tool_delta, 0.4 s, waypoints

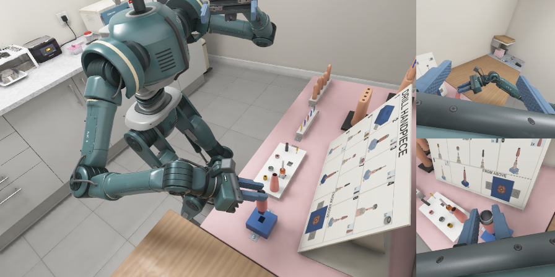R 42 522 360, 83 54 11, 13 0 -99, 22. L 17 198 652, -13 7 -99, -99 -6 13, 110. Base. Camera 1471, -11 67 74, 99 16 0

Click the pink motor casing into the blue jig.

R485502508499500500478 L500500500 B500500500
